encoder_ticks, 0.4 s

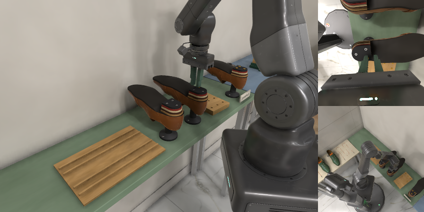R joints 50 30 107 0 43 -102, 254 -333 165, 0 0 -100, 78 -62 0, 17. Torso joints 508. Camera 305 464 519, 10 -86 -50, -99 -12 0
2618,2387,3267,2052,2538,890,17,508

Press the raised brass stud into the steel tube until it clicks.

2619,2404,3273,2053,2514,888,16,507
